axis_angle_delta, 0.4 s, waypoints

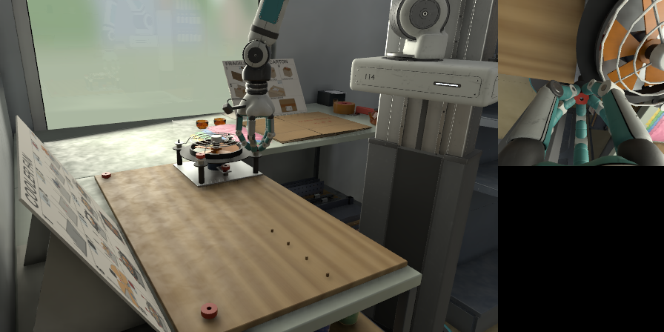R 298 -312 923, 0 0 -100, -87 -50 0, 18, tips 0 -16 146, 16 -6 146, 10 15 147, -10 14 147, -16 -5 146. Base. Camera 1072 446 1243, -66 -67 -33, -71 70 1

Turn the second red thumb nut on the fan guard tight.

position: 0.0 0.0 0.1; rotation: 0.18 0.09 -0.98 0.4; gripper: 2.7; thumb: 0.0 -0.6 -0.1; index: 0.5 -0.2 0.0; middle: 0.4 0.3 0.0; ring: -0.2 0.5 0.0; little: -0.5 -0.2 -0.1
base: 0.0 0.0 0.0
